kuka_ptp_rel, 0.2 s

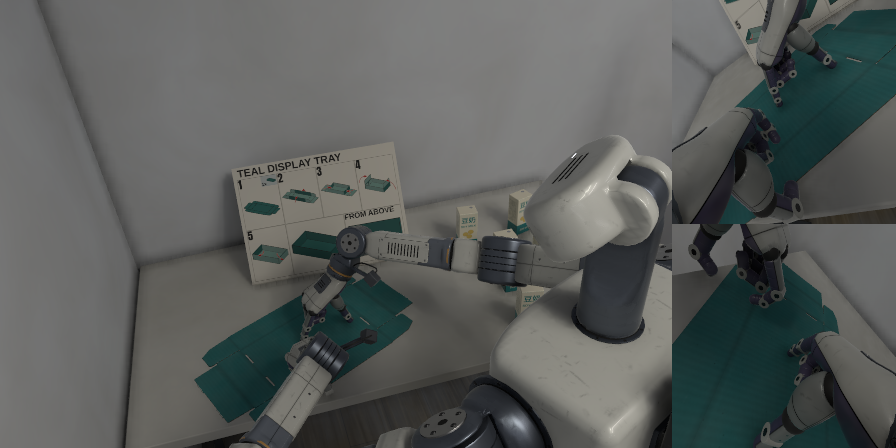R joints 65 3 -58 40 82 -65 -57, 665 33 11, 1 1 -100, 16 99 1, 74, tips 15 -15 122, 15 105 124, 6 44 74, -10 40 66, -21 39 60. L joints 55 45 -76 111 28 -61 62, 556 128 19, 9 -7 -99, -98 19 -11, 33, tips 16 -14 109, 16 -79 110, 6 -44 74, -10 -40 66, -22 -39 60. Torso joints 640. Base. Camera -223 536 987, 70 -45 -56, -60 -80 -11

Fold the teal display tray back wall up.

R: PTP_REL {A1 0.06, A2 -0.44, A3 0.13, A4 -1.02, A5 0.07, A6 0.08, A7 -0.62}
R: GRIP(72.3)
L: PTP_REL {A1 0.05, A2 -0.05, A3 0.00, A4 -0.24, A5 0.18, A6 0.14, A7 -0.14}
L: GRIP(32.4)
